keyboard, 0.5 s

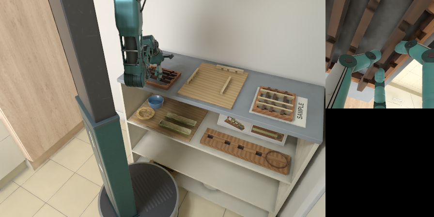R -59 715 1163, -3 100 2, -48 0 -88, 35, tips 0 -6 152, 30 18 153, -31 18 153. Base. Camera 756, -1 64 77, 100 2 0

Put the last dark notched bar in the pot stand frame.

> a1 f11 w1 k1 l2 x15
